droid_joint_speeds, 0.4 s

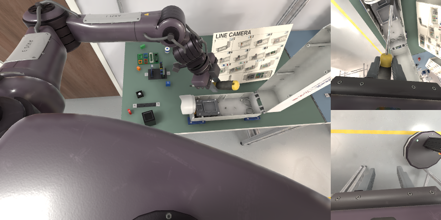R joints 47 133 -97 122 -42 5 48, 105 -539 1048, 0 0 -100, -50 86 0, 50. L joints 78 36 -85 109 -52 -7 63, 462 -54 1142, 16 -60 -78, 98 0 21, 27. Torso joints 913. Base. Head 20 66. Camera 108 21 1600, 38 14 -91, 34 -94 0

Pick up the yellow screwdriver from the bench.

[0.00, 0.04, 0.05, 0.08, -0.01, 0.02, -0.02, 0.54, 0.01, 0.02, 0.01, 0.03, -0.01, 0.01, 0.01, 0.84, 0.000, 0.000, 0.001, 0.000, 0.00, 0.00]
